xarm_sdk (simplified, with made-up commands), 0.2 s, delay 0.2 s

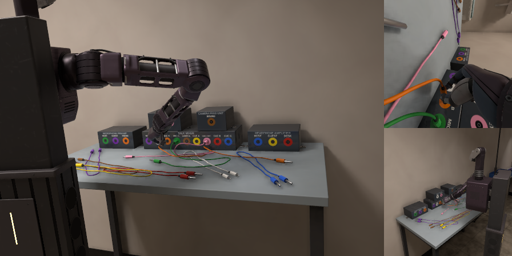R 483 -252 46, 71 -25 -66, 34 94 0, 3, tips 12 28 104, 13 50 105, 6 38 53, -9 36 47, -18 35 43. Base. Camera -843 -547 363, 97 12 -19, 10 -99 -8
arm.set_servo_cartesian([483.5, -251.8, 46.0, 179.6, 48.7, 159.9])
arm.set_gripper_position(36)
arm.move_thumb(12.2, 27.8, 104.0)
arm.move_index(13.2, 49.8, 104.7)
arm.move_middle(5.5, 37.9, 52.7)
arm.move_ring(-8.9, 36.2, 46.8)
arm.move_little(-18.2, 34.7, 42.7)
base.move(0.0, 0.0, 0.0)

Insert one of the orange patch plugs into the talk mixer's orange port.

arm.set_servo_cartesian([500.2, -256.1, 45.7, 179.6, 48.7, 159.4])
arm.set_gripper_position(0)
arm.move_thumb(13.3, 37.1, 101.2)
arm.move_index(15.1, 40.6, 101.7)
arm.move_ring(-9.0, 36.4, 46.5)
arm.move_little(-17.9, 34.7, 42.7)
base.move(-0.1, 0.1, 0.0)
